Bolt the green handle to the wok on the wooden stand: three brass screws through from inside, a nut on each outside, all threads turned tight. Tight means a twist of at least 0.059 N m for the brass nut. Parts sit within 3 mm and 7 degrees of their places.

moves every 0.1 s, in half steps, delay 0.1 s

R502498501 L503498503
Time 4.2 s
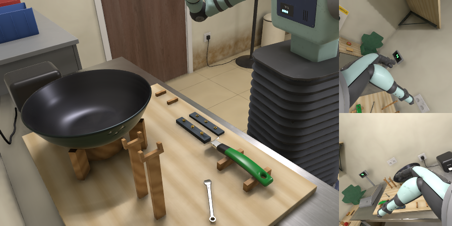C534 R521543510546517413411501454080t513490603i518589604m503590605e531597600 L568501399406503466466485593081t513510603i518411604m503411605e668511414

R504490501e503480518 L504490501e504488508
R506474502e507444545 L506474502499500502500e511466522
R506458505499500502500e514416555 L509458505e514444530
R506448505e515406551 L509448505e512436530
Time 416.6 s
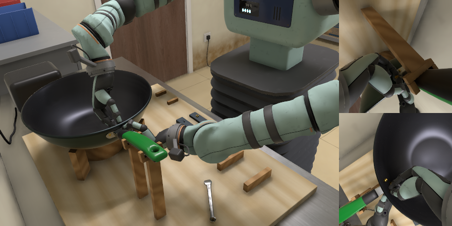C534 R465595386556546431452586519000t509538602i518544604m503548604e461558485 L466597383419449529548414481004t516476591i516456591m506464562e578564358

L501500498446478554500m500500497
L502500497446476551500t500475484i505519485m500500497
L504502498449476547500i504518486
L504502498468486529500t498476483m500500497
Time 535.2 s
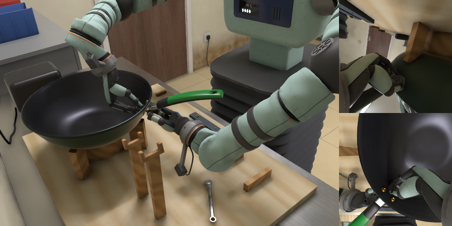C534 R475597405586547479454588508000t511538603i518544605m504544605e460555487 L480600405412458519495468406000t515471590i516454591m505464560e566556362

L502498501431470528500i500505498
L503496502457482517500t500494497i501506497m500500498
L503496502t500493497m500500498
L502496501496500502500
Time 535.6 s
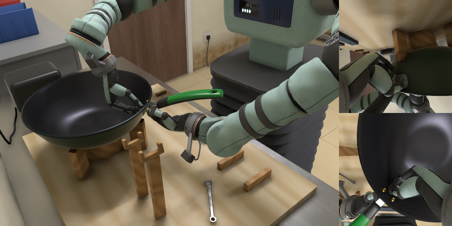C534 R475597405586546479454588508000t511538603i518544605m504544605e460555487 L480600405415452523518434427000t516471590i516454592m505464557e569551359

Lt500491496i501507496m500500498
hold
Lt500493497
L503494500t500498499i500502499
Lt500501500i500499500m500500501
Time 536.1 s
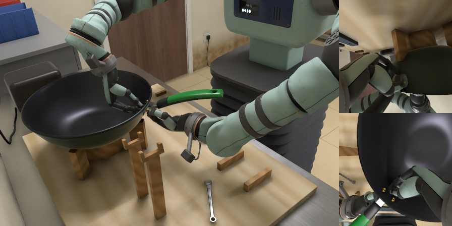C534 R475597405586547479454588508000t511538603i518544605m504544605e460555487 L480600405415452523518434427000t516471590i517455592m505464555e569551359

Lt500502500i500499500
L503494500506502499500t500503500i500498500
L503494500533512487500t500504500i500497500
L502494501561524476500t499505500i500496500e482516514
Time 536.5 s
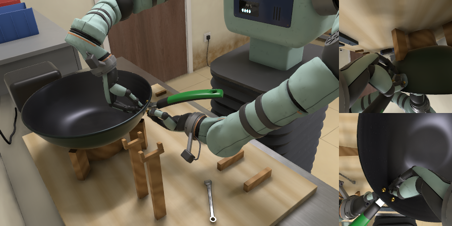C534 R475597405586546479454588508000t511538603i518544605m504544605e460555487 L480600405415452523517435426001t516472590i516453592m505464556e569551359

L503496500570532471500t500503500i500496500
L503496500571536469500t499500500i499496500m500500501
L503496500571538466500i499498500m500500504
L504498498564536469500i499499500m500500505
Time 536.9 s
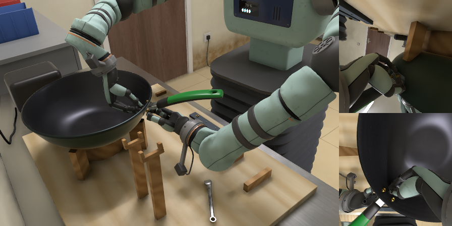C534 R475597405586547479454588508000t511538603i518544605m504544605e460555487 L480599404411459520488478403007t516475590i516448592m505464556e566556362

L506498499540522480500i499500500
L504496501m500500503
L503496500503500500500
hold
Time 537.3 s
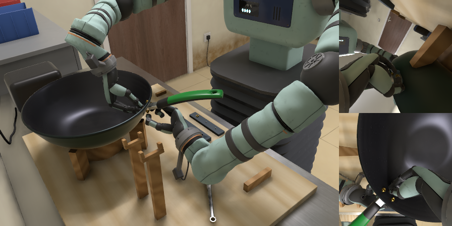C534 R475597405586547479454588508000t511538603i518544605m504544605e460555487 L480600404409467524470512405006t515474590i515448592m505464562e565563365

hold
hold
hold
hold
